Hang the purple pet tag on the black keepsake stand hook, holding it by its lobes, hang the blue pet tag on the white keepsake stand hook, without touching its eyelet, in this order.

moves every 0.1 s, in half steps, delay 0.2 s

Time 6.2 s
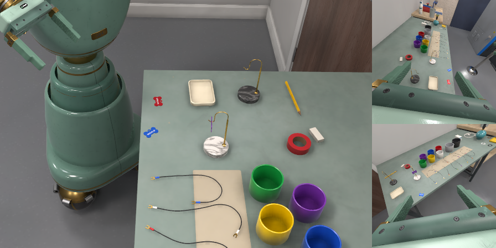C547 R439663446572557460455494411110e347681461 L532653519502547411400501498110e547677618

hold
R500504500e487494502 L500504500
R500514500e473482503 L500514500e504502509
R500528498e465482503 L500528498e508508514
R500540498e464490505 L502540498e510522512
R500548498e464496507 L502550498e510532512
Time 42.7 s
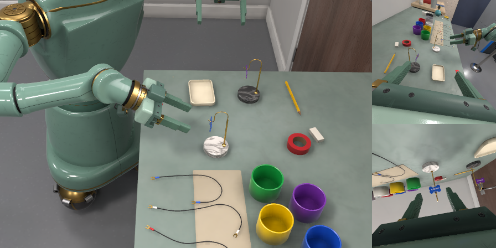C547 R509707444588547499502499600060e390692438 L532691519502547412400501498110e555704622

R482490501
hold
R498498502
hold
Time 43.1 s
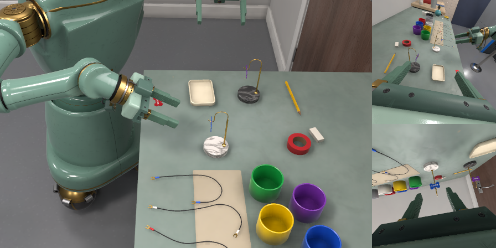C547 R503704444588547499502499600060e383691438 L532691519502547412400501498110e555704622

hold
hold
hold
hold
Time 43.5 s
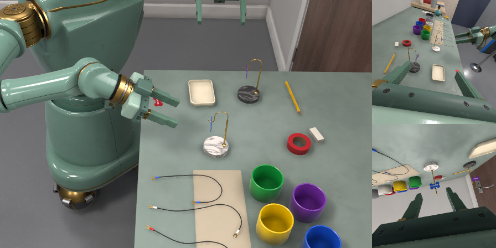C547 R503704444588547499502499600060e383690438 L532691518502547412400501498110e555704622

hold
hold
hold
hold
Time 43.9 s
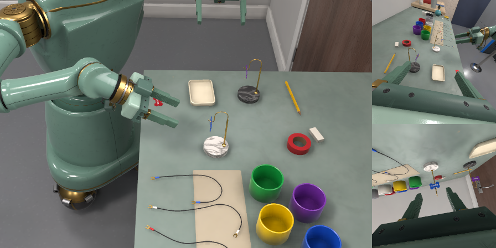C547 R503704444588547499502499600060e383690438 L532691518502547412400501498110e555704622

hold
hold
hold
hold
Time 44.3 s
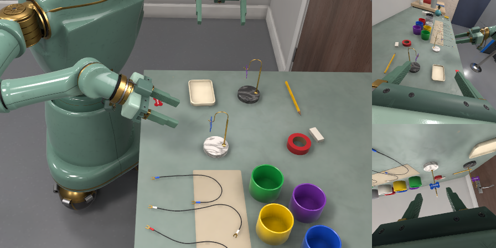C547 R503704444588547499502499600060e383690438 L532691518502547412400501498110e555704622

hold
hold
hold
hold
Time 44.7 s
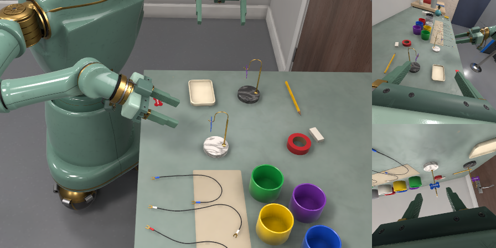C547 R503704444588547499502499600060e383690438 L532691518502547412400501498110e555704622

hold
hold
hold
hold
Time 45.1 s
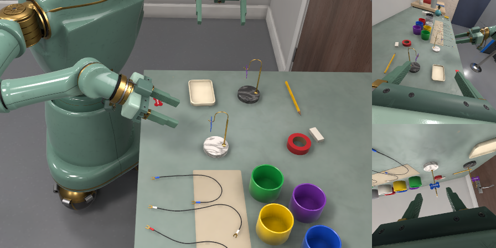C547 R503704444588547499502499600060e383690438 L532691519502547412400501498110e555704622

hold
hold
hold
hold
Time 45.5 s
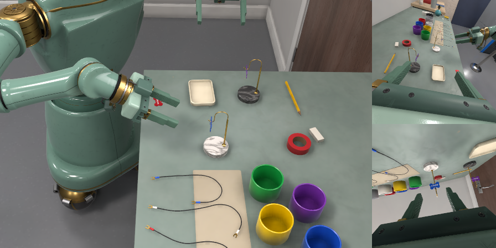C547 R503704444588547499502499600060e383690438 L532691518502547412400501498110e555704622

hold
hold
hold
hold
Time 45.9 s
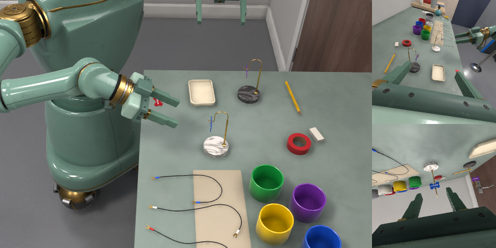C547 R503704444588547499502499600060e383690438 L532691518502547412400501498110e555704622

hold
hold
hold
hold
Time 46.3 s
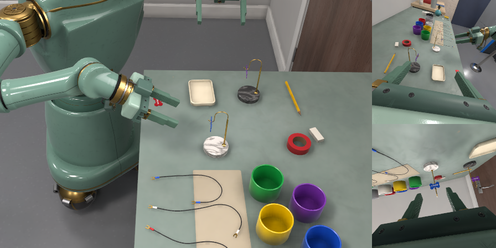C547 R503704444588547499502499600060e383690438 L532691518502547412400501498110e555704622

hold
hold
hold
hold
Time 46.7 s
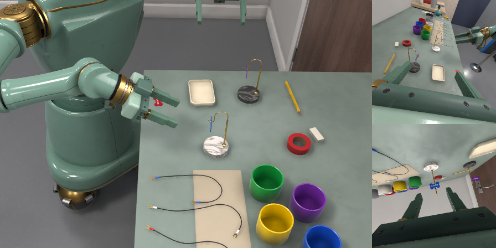C547 R503704444588547499502499600060e383690438 L532691518502547412400501498110e555704622

hold
hold
hold
hold
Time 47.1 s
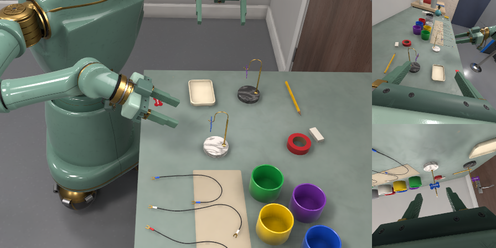C547 R503704444588547499502499600060e383690438 L532691518502547412400501498110e555704622

done
